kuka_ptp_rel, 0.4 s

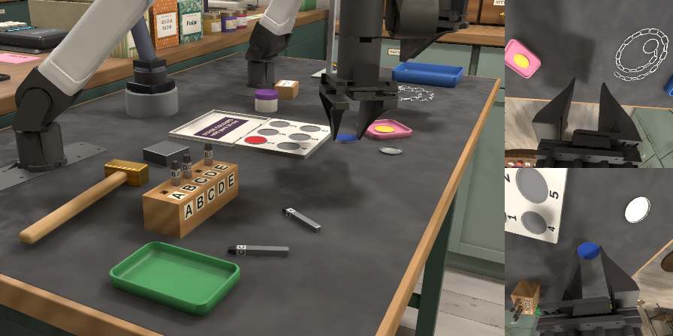R joints 32 43 62 75 93 84, 425 -34 896, 4 -4 -100, 79 62 0, 35. L joints 0 26 75 80 89 -1, 398 298 960, -3 -2 -100, 2 100 -2, 44. Camera 735 -760 1154, -51 77 -38, 83 55 1

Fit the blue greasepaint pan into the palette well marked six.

R: PTP_REL {A1 9.70, A2 -4.80, A3 8.85, A4 -5.13, A5 -2.13, A6 0.50}
R: GRIP(32.0)
